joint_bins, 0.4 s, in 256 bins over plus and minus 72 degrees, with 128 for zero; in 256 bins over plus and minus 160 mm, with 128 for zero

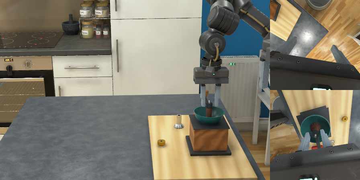R joints -34 131 45 130 -66 26 -81, 405 -341 1090, 2 4 -100, 90 -43 0, 34. L joints 159 -5 -138 94 -26 65 -162, 457 25 1259, 0 0 -100, 0 100 0, 110. Torso joints 737. Camera 1205 770 1623, -40 -85 -34, -90 43 -2

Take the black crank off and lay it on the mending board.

127 128 128 128 128 127 128 78 128 128 128 128 128 128 128 255 128
